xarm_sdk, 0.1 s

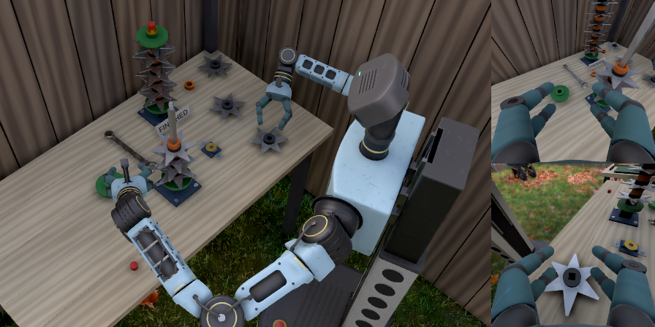R 398 -270 95, -15 86 -49, 99 17 0, 53, tips 19 -35 131, 19 35 131, -19 35 131, -19 -35 131. L 604 217 260, 54 -68 -50, -78 -62 0, 53, tips 19 35 131, 19 -35 131, -19 -35 131, -19 35 131. Base. Camera 20 885 1429, 22 -57 -79, -90 -43 5
right.set_servo_cartesian([398.4, -270.1, 95.2, -180.0, -60.6, 99.6])
right.set_gripper_position(406)
right.move_thumb(18.6, -34.8, 131.2)
right.move_index(18.6, 34.8, 131.2)
right.move_middle(-18.6, 34.8, 130.9)
right.move_ring(-18.6, -35.1, 131.1)
left.set_servo_cartesian([603.6, 216.9, 260.3, -179.7, -59.9, -51.8])
left.set_gripper_position(405)
left.move_thumb(18.6, 34.7, 130.9)
left.move_index(18.6, -34.7, 131.4)
left.move_middle(-18.6, -34.8, 131.2)
left.move_ring(-18.6, 35.1, 131.0)
base.move(0.0, 0.0, 0.0)

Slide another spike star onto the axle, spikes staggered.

right.set_servo_cartesian([396.7, -273.5, 80.5, -179.8, -60.0, 100.6])
right.set_gripper_position(407)
right.move_thumb(18.6, -34.9, 131.3)
right.move_ring(-18.6, -35.3, 131.1)
left.set_servo_cartesian([603.4, 217.2, 260.4, -179.8, -60.0, -51.8])
left.set_gripper_position(406)
left.move_thumb(18.6, 34.9, 130.9)
left.move_index(18.6, -35.0, 131.4)
left.move_middle(-18.6, -35.1, 131.2)
left.move_ring(-18.6, 34.8, 131.1)
base.move(0.0, 0.2, 0.0)
